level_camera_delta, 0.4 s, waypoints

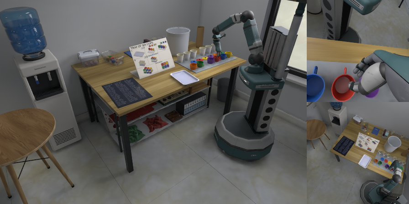R 617 832 2046, 13 88 45, 0 45 -89, 24, tips 15 27 124, 21 66 125, 4 66 125. Base. Camera 1678, -2 56 83, 100 4 0

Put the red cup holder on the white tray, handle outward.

R503519500500501500501t500499500i500500500m500500500 B500500500
